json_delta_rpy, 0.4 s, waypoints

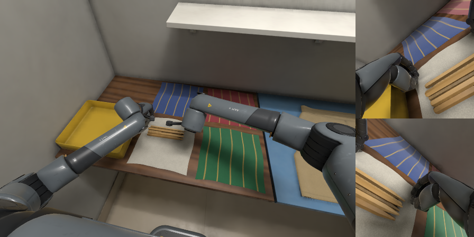R 577 46 14, 3 0 -100, 100 0 3, 1, tips 18 43 119, 25 61 122, 6 61 121, -13 41 64. L 584 252 14, 3 -2 -100, -100 -1 -3, 0, tips 19 -47 118, 25 -58 122, 6 -56 121, -13 -40 61. Base. Head 11 50. Camera 125 15 627, 62 13 -77, 20 -98 0

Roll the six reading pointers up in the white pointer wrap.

{"right": {"position": {"x": -3.1, "y": -0.3, "z": -0.2}, "rotation": {"roll": 0.0, "pitch": -0.1, "yaw": 0.0}, "grip": 0.12, "thumb": {"thumb_x": -1.6, "thumb_y": -9.6, "thumb_z": 5.0}, "index": {"index_x": -0.1, "index_y": 1.5, "index_z": 2.8}, "middle": {"middle_x": 0.0, "middle_y": -1.2, "middle_z": 3.3}, "ring": {"ring_x": 0.0, "ring_y": 0.0, "ring_z": 3.0}}, "left": {"position": {"x": -4.5, "y": 0.6, "z": -3.2}, "rotation": {"roll": 0.0, "pitch": 0.2, "yaw": 0.0}, "grip": 0.12, "thumb": {"thumb_x": -1.9, "thumb_y": 13.0, "thumb_z": 5.6}, "index": {"index_x": 0.1, "index_y": -1.8, "index_z": 2.1}, "middle": {"middle_x": 0.0, "middle_y": -3.4, "middle_z": 3.4}, "ring": {"ring_x": 0.0, "ring_y": 0.2, "ring_z": 5.8}}, "base": {"forward": -0.1, "left": 0.0, "turn_left": 0.0}}
